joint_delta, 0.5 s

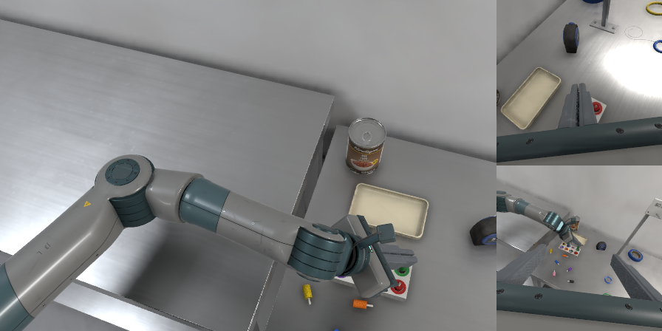R joints 81 37 -26 103 -86 87 -2, 634 -148 428, 43 77 -48, 89 -45 7, 128. L joints 80 33 -78 88 -132 67 53, 849 180 78, 69 -7 -72, -10 -99 0, 2. Torso joints 575. Camera 523 -50 987, 14 51 -85, 91 -41 -9

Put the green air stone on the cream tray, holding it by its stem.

L508501504489509505492498
